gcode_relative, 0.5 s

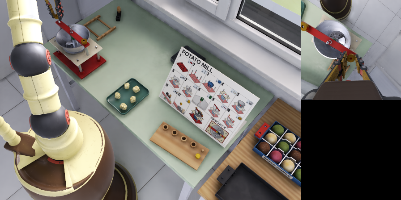R 628 349 262, -1 -1 -100, -17 99 -1, 27. Base. Camera -286 -476 1254, 50 18 -85, 33 -94 0

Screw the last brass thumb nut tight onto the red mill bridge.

G91 G1 X1.6 Y3.6 Z-2.7 A0.2 B-0.4 C1.4 S17.2
